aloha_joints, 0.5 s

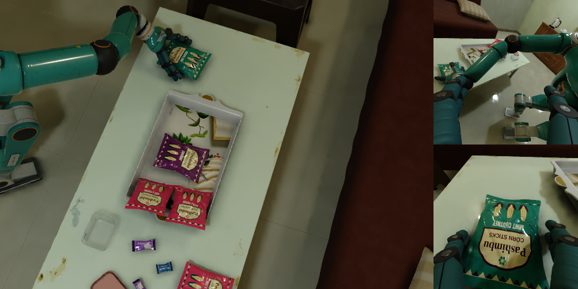R joints 105 24 -97 57 -146 79 29, 697 -141 17, 57 -52 -64, -65 -76 5, 126, tips 0 -75 146, 12 74 146, -12 75 146. L joints 74 54 -1 114 -65 88 -100, 458 93 391, -16 -86 -49, -93 -4 37, 126, tips 0 75 145, 12 -74 147, -12 -74 147. Torso joints 210. Camera 248 -1094 1704, 22 34 -91, 89 -44 6
[1.291, 0.950, -0.015, 1.981, -1.135, 1.534, -1.745, 1.00, 0.000, 0.075, 0.145, 0.012, -0.074, 0.147, -0.012, -0.074, 0.147, 1.825, 0.425, -1.688, 0.988, -2.556, 1.384, 0.502, 1.00, 0.000, -0.075, 0.146, 0.012, 0.074, 0.146, -0.012, 0.075, 0.146, 0.210]

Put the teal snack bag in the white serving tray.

[1.292, 0.950, -0.015, 1.981, -1.134, 1.534, -1.745, 1.00, 0.000, 0.075, 0.145, 0.012, -0.074, 0.147, -0.012, -0.074, 0.147, 1.829, 0.432, -1.687, 0.999, -2.547, 1.391, 0.492, 0.82, 0.000, -0.060, 0.146, 0.012, 0.058, 0.147, -0.012, 0.058, 0.147, 0.209]
